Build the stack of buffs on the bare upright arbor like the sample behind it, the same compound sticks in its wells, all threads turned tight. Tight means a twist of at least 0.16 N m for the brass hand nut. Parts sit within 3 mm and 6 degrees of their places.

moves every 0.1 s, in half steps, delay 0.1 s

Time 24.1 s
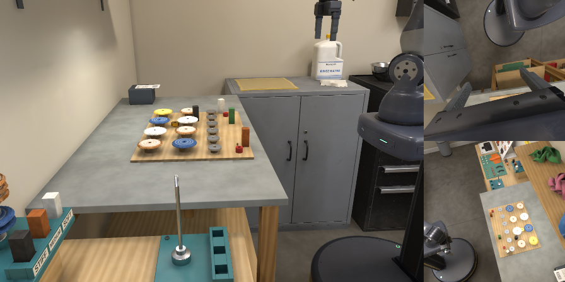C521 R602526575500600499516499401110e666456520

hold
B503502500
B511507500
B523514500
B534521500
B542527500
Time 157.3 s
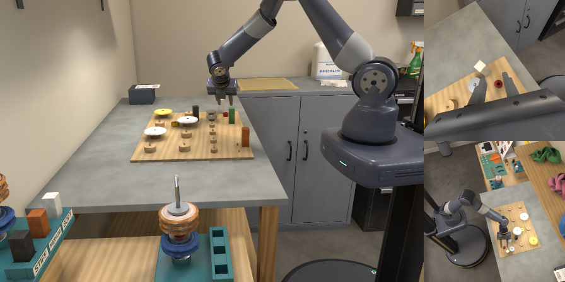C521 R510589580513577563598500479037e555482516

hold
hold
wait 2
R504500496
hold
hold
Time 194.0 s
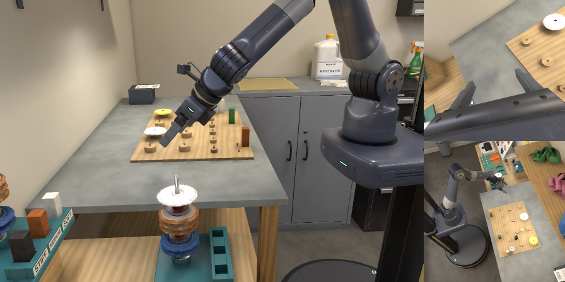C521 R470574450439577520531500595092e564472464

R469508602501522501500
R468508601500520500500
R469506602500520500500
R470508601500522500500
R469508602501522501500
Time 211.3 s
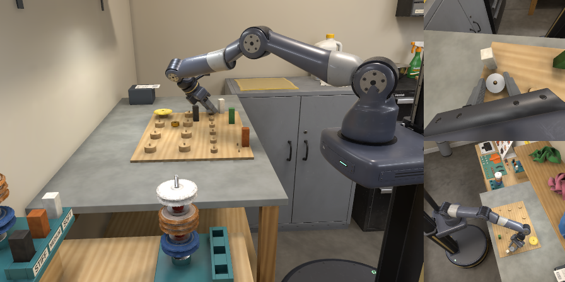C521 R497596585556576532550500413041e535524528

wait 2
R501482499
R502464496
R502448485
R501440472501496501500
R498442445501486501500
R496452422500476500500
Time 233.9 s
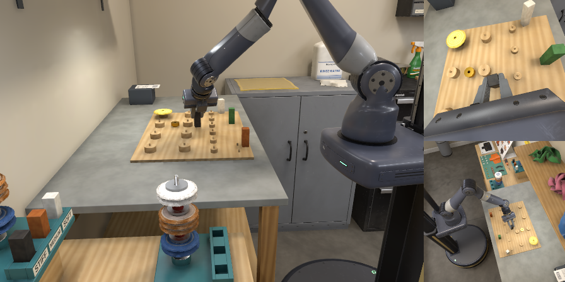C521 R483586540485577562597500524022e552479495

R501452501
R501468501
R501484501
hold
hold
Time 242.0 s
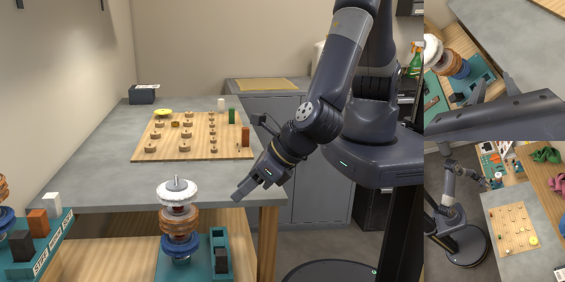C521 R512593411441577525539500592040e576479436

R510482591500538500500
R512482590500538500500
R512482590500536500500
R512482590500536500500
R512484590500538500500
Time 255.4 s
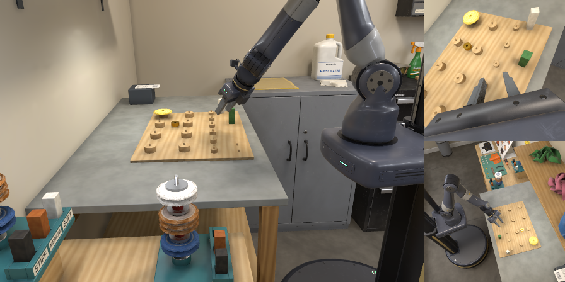C521 R506581537458577548576500565040e575464498

R501484608500520500500
R501484608500520500500
R501486605501520499500
R502488602503520500500
R502492599501518501500
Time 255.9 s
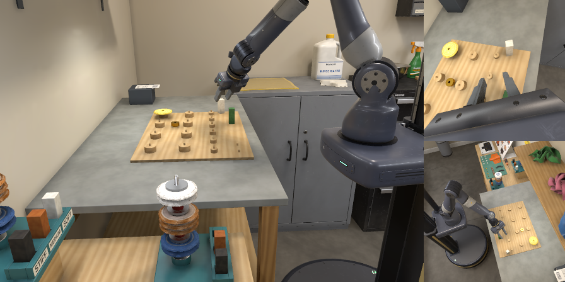C521 R506577566468577555587500550040e573468509

R501496592500514500500
R500504582
R500512571501504499500
R501518548
R500520524501500501500
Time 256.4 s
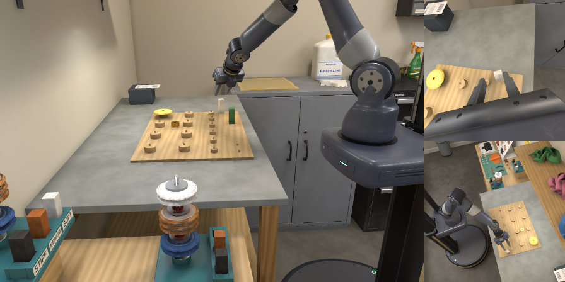C521 R505579589474577558591500541040e569474519

R500512508
R501504501
hold
hold
hold
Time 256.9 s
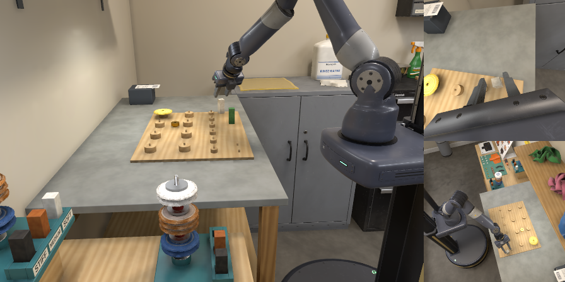C521 R505581591473577558591500542040e568475520

hold
R500500497
R502500496
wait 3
R499514501
R498528504
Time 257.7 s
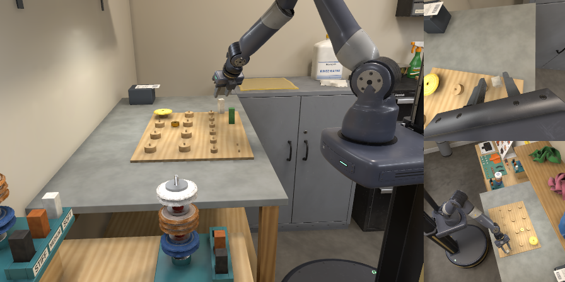C521 R505582590473577558591500542040e568475521

R498534504
R500530503
R500524500
R501518499
R501510499
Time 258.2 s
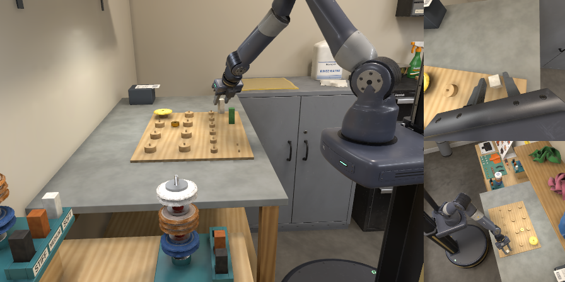C521 R505590591473577559591500542040e564479524

hold
hold
R501498499500500500461
hold
hold
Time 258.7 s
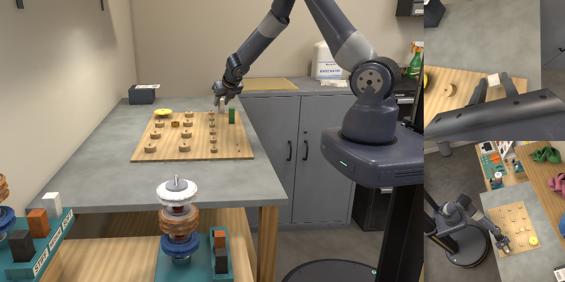C521 R505591591473577559591500542027e564480524

hold
hold
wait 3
R501480499
R502460496
R501438480500498500500
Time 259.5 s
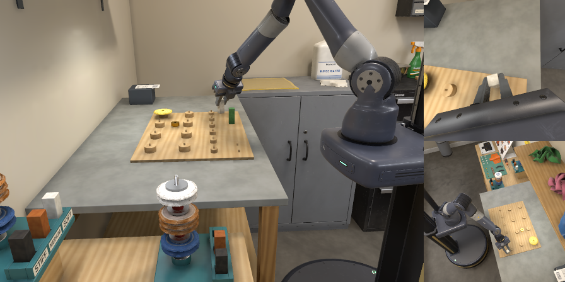C521 R505588591473577558591500542022e566478522

R500428459500496500500
R499436431500492500500
R498452412500486500500
R497468399500482500500
R496482395500480500500
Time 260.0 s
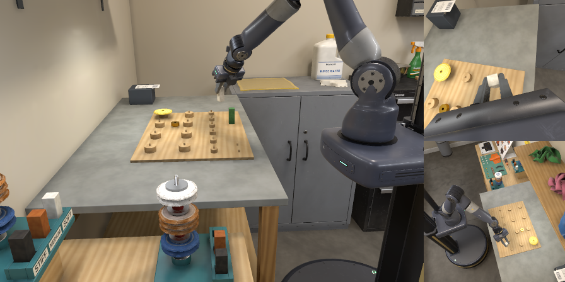C521 R504573575469576556587500549022e575467508

R494492391500480500500
R494498391500480500500
R496502392497478500500
R496504392497478500500
R497504394500480500500
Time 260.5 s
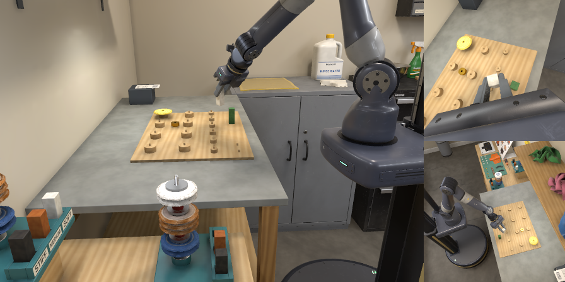C521 R503571545458577549576500565022e581462496

R496504392500480500500
R496506392500480500500
R496506392499480501500
R496506392497478500500
R496504392499478499500
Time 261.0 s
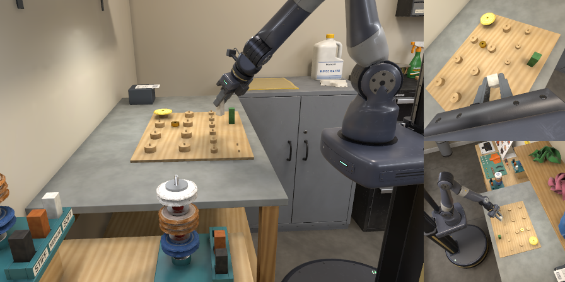C521 R502572519451576542565500576022e583460489

R496504392500480500500
R496504392499480501500
R496506392497478500500
R496506395499478499500
R496504392500480500500
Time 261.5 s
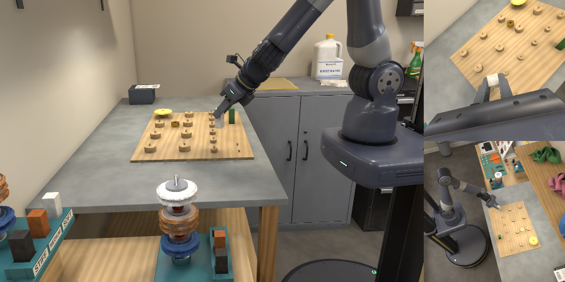C521 R501574486443577530547500588022e583460479

R496504392500480500500
R496504392500480500500
R496504395497478500500
R496504395497478500500
R496504395500480500500
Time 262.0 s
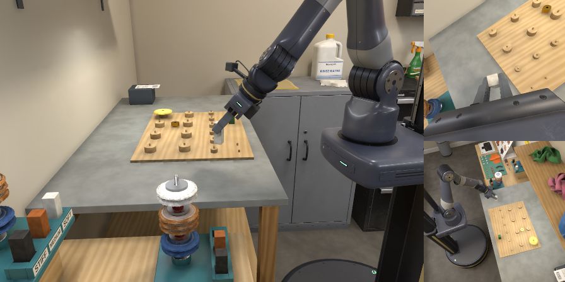C521 R500575457438577519529500596022e581462469

R497506397500480500500
R498510398499480501500
R497514405499482501500
R497518408499482499500
R499524414499482499500
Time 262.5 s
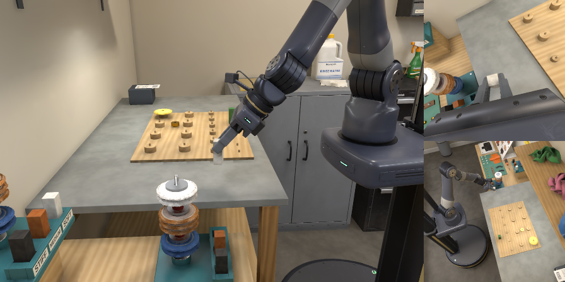C521 R500578432436576509513500599022e579466459

R499528422500482500500
R499532428499484501500
R498538433499488501500
R499544446500492500500
R499548457500494500500
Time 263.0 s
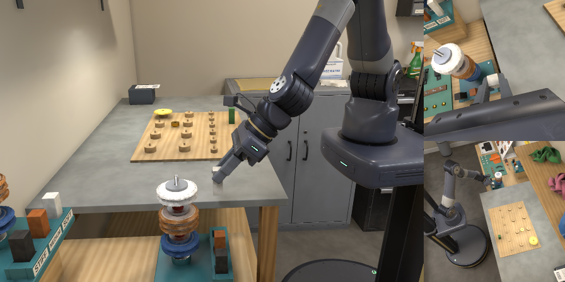C521 R499586410436576499499500600022e573473447

R501552469
R501554480
R500544489
R500532497499498499500
R501516501
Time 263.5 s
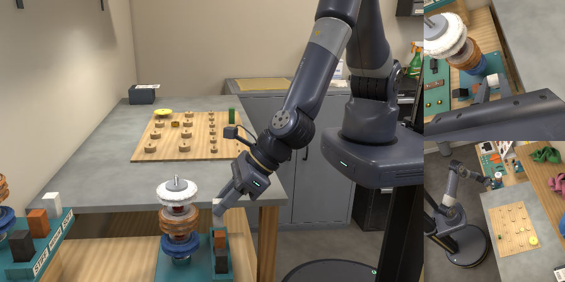C521 R499601402436577498496500600022e567484437

hold
hold
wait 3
R501498504
R503498506
hold
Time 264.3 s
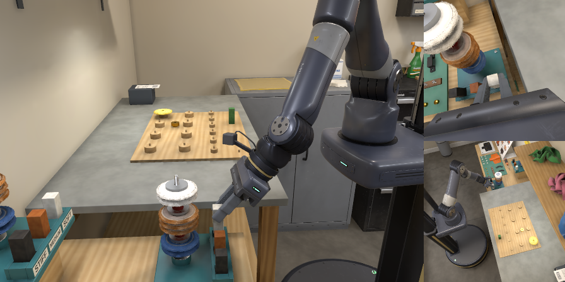C521 R499603402436577497495500600022e567484437

hold
hold
R499502501
R499506501
R500508503
R501508501
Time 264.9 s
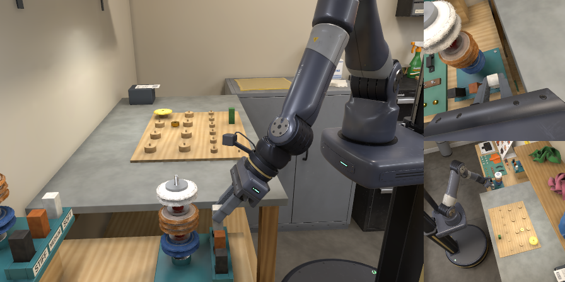C521 R499604402436577497496500600022e566485436

R501512501
R501512501
R500508503
hold
hold
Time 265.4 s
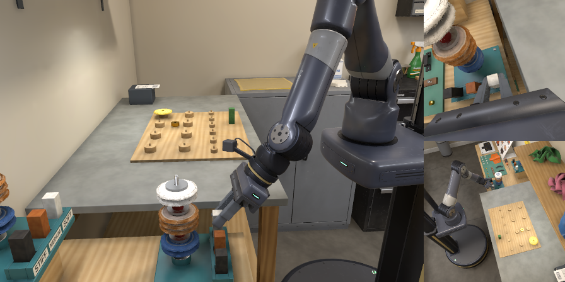C521 R499607402436577497495500600022e565487435

hold
R501504501
R501510501
R501512501
R501510501500500500515
R501506501
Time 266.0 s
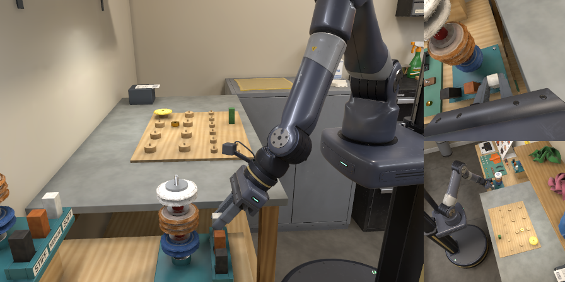C521 R499609402436577497496500600023e564489434

hold
hold
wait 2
R517482504499500501514
R531462504
R539438504500504500500
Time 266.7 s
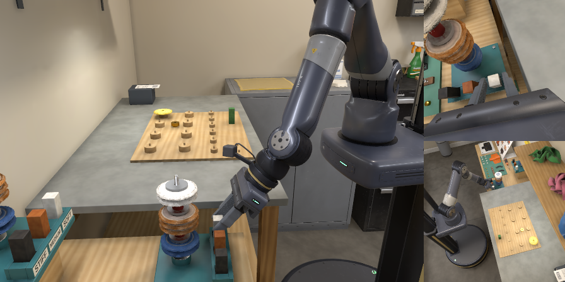C521 R501607402436577497495500600043e567486435

R535428508501508499500
R517436525500514494500
R498452545499522493500
R485468563500530492500
R482482571499534490500
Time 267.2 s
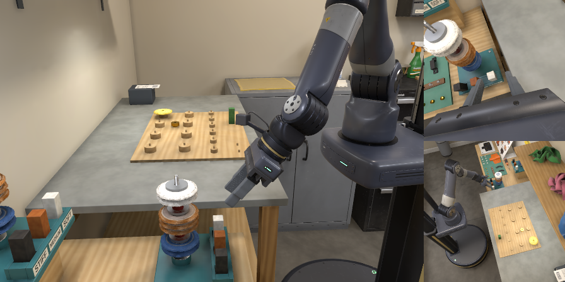C521 R506593407438579503506500600051e574476442

R480490576498536491500
R480492576498538491500
R481494577496538490500
R480496576496536490500
R481496577496536490500
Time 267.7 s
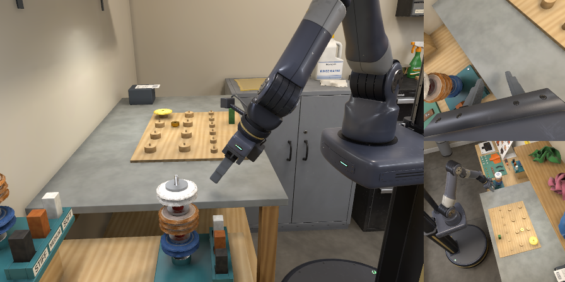C521 R500590429451585522542501591051e569474451

R483498576495536491500
R481496574493536493500
R481498574493536493500
R483498573495536494500
R483498573495536494500
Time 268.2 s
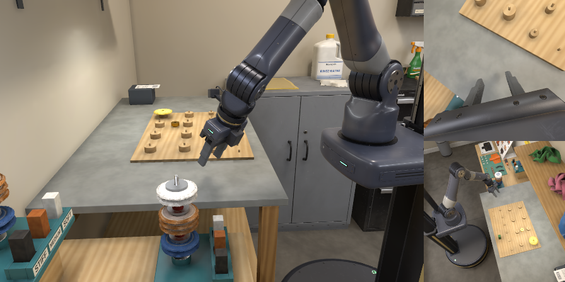C521 R494589448467589531569501572051e563474460

R483496573493536493500
R482496571492536494500
R482496571492536494500
R482496571490536495500
R482498571492536497500
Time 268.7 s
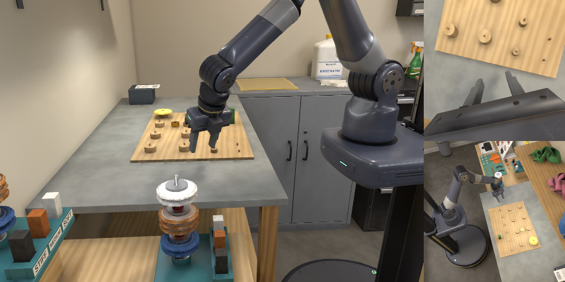C521 R489589467484593532589500545051e557476469

R483498570492534497500
R483496567490534498500
R482496569490536498500
R482498569490536498500
R482498569492536500500
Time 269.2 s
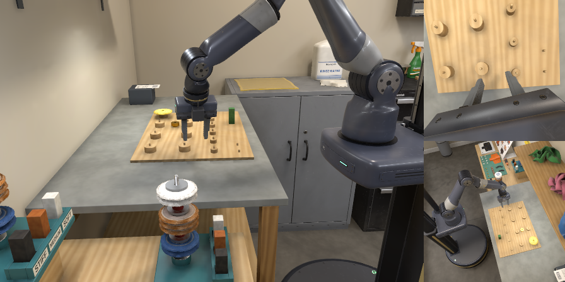C521 R484588484495596527599500516051e553478477

R482496569490536501500
R479496569490536501500
R479496569490536501500
R480496567491536502500
R480496567490536504500
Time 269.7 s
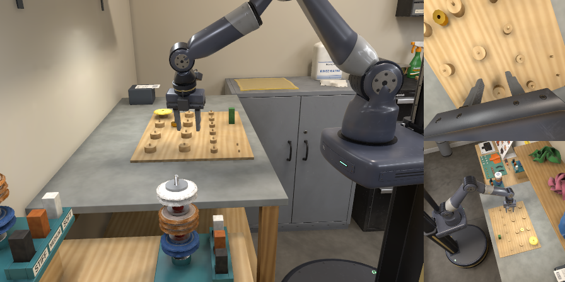C521 R478588504504598517598500479051e546484491

R479496566490534504500
R477496567491534505500
R477496567491536505500
R479496569491536505500
R479498569493536507500
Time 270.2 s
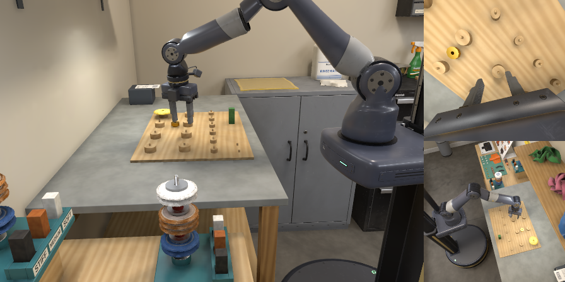C521 R471587522504600507585500448051e543491503

R476500571493534507500
R474500575493532507500
R474504575496522504500
R477508570498512504500
R484514550500506503500
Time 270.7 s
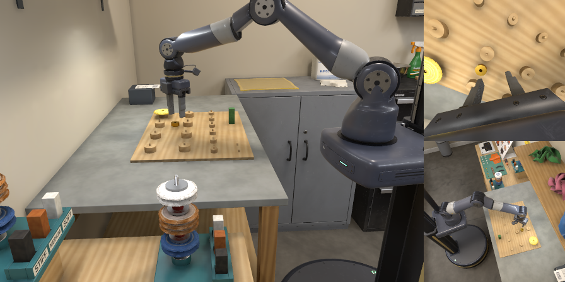C521 R464588542501600500569499427051e539502515

R492516529
R497510511
hold
hold
hold
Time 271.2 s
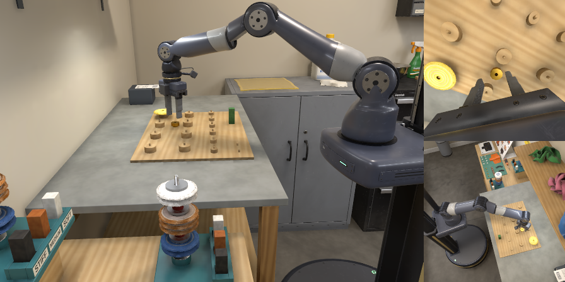C521 R462591548500600500567500426051e537506517

hold
hold
R503498497
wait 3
R504512496
R505526493
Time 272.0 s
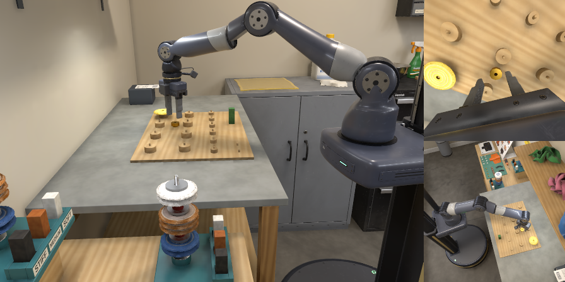C521 R462592547500600500567500426051e537506517

R503532494
R501530499
R501524499
R501518499
R501508499
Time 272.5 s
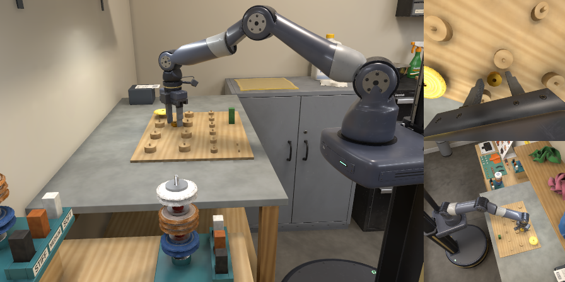C521 R462599547500600500567500426051e536509517

hold
R503498500
R503498500500500500460
R503498500500500500460
R503498500500500500460
R503498500500500500461
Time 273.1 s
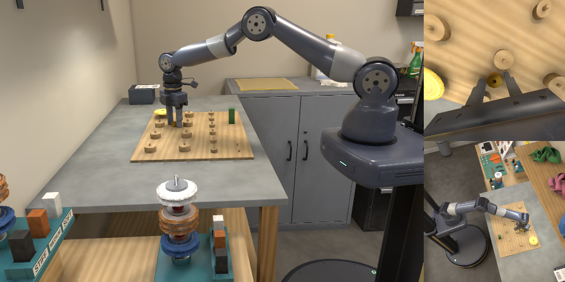C521 R462600547500600500567500426039e536509517

hold
hold
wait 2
R501480499
R503462497
R505444485500496500500
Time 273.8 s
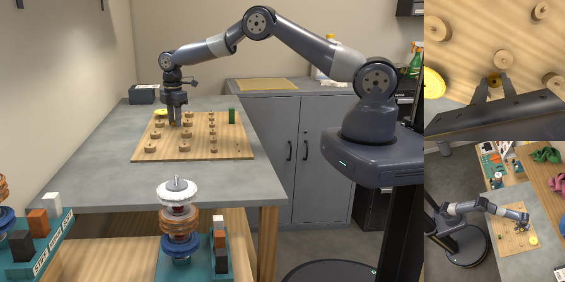C521 R462596546500600500567500426031e536507517

R507438469500492500500
R511444449500482500500
R512456437500472500500
R513468434500466500500
R512474437500462500500
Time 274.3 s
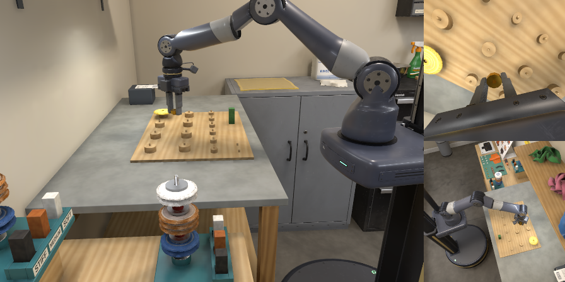C521 R464583533500600500581500441031e541495509

R514482438499462499500
R512484437500464500500
R512486437500464500500
R512486437500462500500
R512488437500462500500
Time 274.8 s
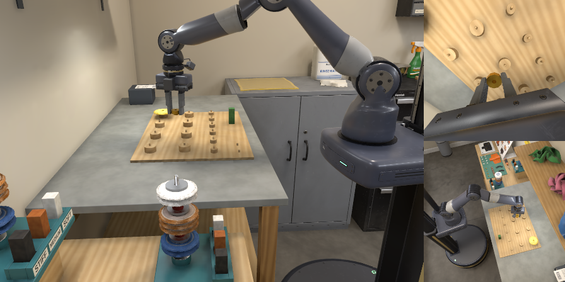C521 R467580516500600500596500472031e544488500

R514488435500462500500
R512490437499464499500
R512490437499462499500
R512490437500462500500
R512490437500464500500
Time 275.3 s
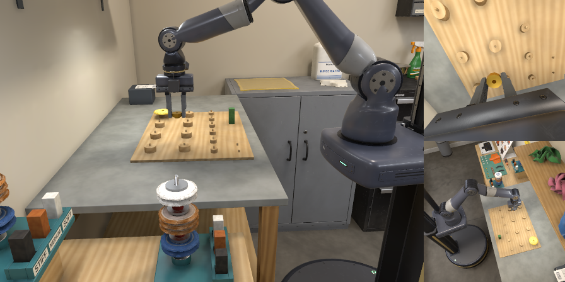C521 R470577499500600500600500508031e548483492

R512490437500464500500
R512490437500462500500
R512490437499462501500
R514490438497464500500
R512488437499464499500
